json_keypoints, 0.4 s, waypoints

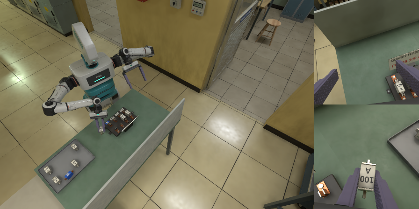R 472 -214 121, 48 -29 -83, -52 -85 0, 29. L 433 201 372, 61 0 -79, 0 -100 0, 128. Base. Camera 1267 -316 1358, -46 40 -79, 64 77 2
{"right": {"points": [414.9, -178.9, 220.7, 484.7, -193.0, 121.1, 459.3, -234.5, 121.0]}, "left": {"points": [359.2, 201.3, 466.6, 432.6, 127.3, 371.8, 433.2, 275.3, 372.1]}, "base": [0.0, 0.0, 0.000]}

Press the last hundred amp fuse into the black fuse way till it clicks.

{"right": {"points": [392.2, -122.9, 220.8, 459.9, -119.7, 121.2, 457.8, -139.6, 121.2]}, "left": {"points": [358.9, 201.0, 466.9, 432.4, 127.0, 372.1, 433.0, 275.0, 372.5]}}
